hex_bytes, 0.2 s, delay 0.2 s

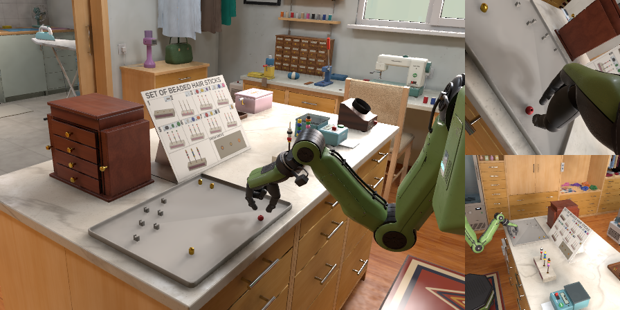R 97 509 955, 7 97 25, -96 0 27, 11, tips 15 29 124, 15 65 125, 6 44 74, -10 40 66. Base. Camera 551, 1 36 93, 100 -4 0

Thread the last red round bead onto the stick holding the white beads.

81480583A800800800E2D800800800800800800800800800800800800800800800
